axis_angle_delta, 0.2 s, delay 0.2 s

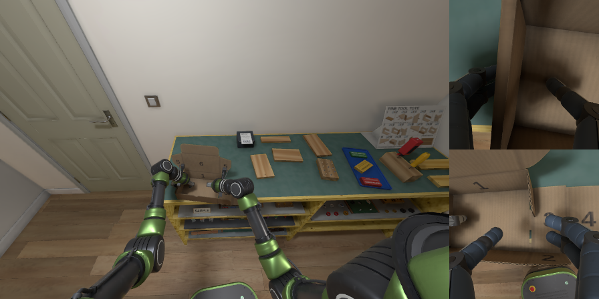R 567 -53 112, 53 3 -85, -18 -97 -15, 54, tips 0 -36 145, 12 34 147, -12 35 146. L 656 146 25, 26 4 -96, -22 -97 -10, 55, tips 0 37 146, 12 -35 146, -12 -36 147. Base. Camera 108 -13 840, 70 -10 -71, -15 -99 0

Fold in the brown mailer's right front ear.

right position: -8.4 -6.4 -2.2; rotation: 0.34 0.41 -0.85 8.4; gripper: 5.4; thumb: 0.0 0.0 0.0; index: 0.0 0.1 0.0; middle: 0.0 0.0 0.0
left position: -0.5 0.4 -2.0; rotation: 0.98 0.20 0.03 3.1; gripper: 5.6; thumb: 0.0 0.1 0.1; index: 0.0 0.0 0.0; middle: 0.0 0.0 0.0
base: 0.0 0.0 0.0
